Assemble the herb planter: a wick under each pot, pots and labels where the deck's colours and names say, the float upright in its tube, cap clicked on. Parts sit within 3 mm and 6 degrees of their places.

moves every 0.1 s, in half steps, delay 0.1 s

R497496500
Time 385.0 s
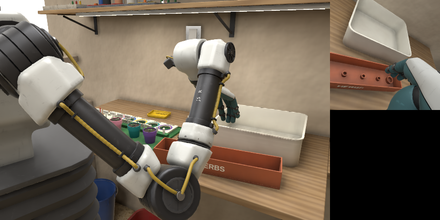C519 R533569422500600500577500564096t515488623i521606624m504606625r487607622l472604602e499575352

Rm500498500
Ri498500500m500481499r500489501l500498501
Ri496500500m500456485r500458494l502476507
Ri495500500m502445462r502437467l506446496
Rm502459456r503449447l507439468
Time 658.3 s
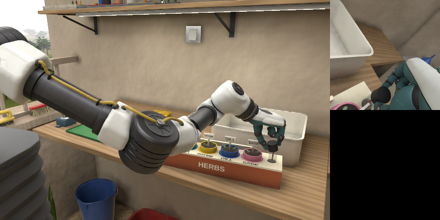C519 R581590429527596503596473511013t515528624i515567625m507545563r490542556l478541551e489556365

R497500500501500498500
R500502500
R501500498
R504498501499500504500
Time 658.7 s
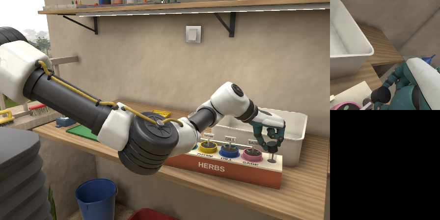C519 R581591429527596503596472510013t515528624i515567625m507545563r490542556l478541551e489557365

R504498501497500510500
R504498501497500518500
R504498501496500522500
R504498501498500523500
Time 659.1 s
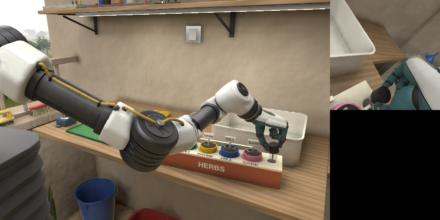C519 R582592430521598502597479511013t515528624i515567625m507545563r490542556l478541551e489557369

R503498500498500523500
R503496500498500520500
R500498500498500516500
R497500500497500510500
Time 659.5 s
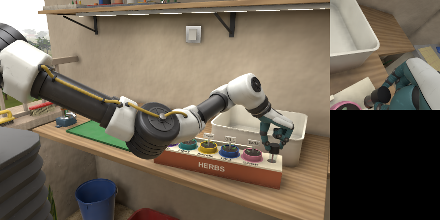C519 R583592430505600500599495511013t515528624i515567625m507545563r490542556l478541551e490555379

R496500499
R496500499
hold
hold
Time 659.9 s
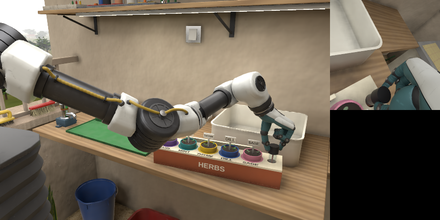C519 R583593430500600499599500511013t515528624i515567625m507545563r490542556l478541551e490555383

R497496498
hold
R497498498t501511497i502489497m500500501r500501500l500500501
R496502499t501521494i503480494m500499502r500500501
R494508498t503530489i505471489m500499501
R494512498t503530488
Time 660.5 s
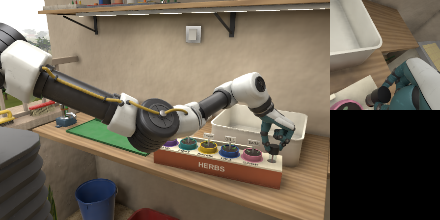C519 R583593430500600499599500511012t515528624i515566625m507545564r490543556l478542551e490555383

R494516498t503530488i505471488m500501499r500501499
R494520498
R494524498
R496526499500500503500
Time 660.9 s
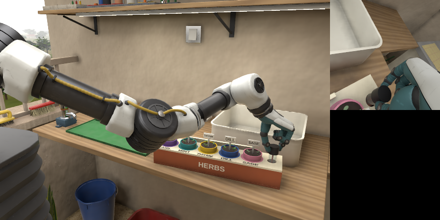C519 R582594430501600500599499511010t513530623i519566625m507545563r490543556l478541551e490555382

Rt508527490l500500499
R494526501t508528489
R494528501
hold
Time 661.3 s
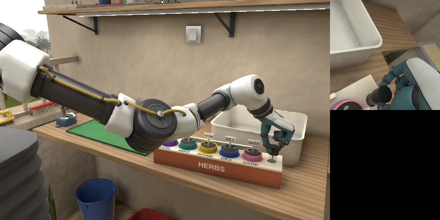C519 R583594430502600500599498511010t510531623i521565625m507545563r490543556l478541551e490555382

hold
R494530501
hold
hold
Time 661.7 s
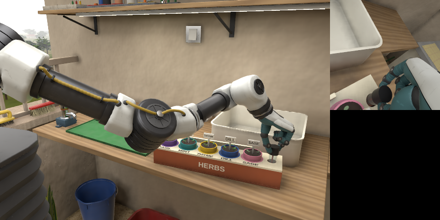C519 R583594430502600501599498511009t509531623i521565625m507545563r490543556l478541551e490555383

R493526500
R493520500
R496512499
R496508499
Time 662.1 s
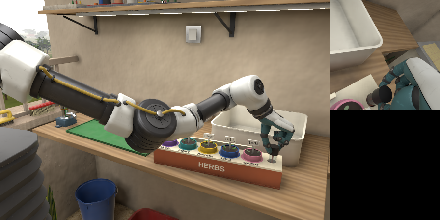C519 R583594430502600501599498511009t509531623i521565625m507545563r490543556l478541551e490555382

R494506501
R494502501
R494500501
hold
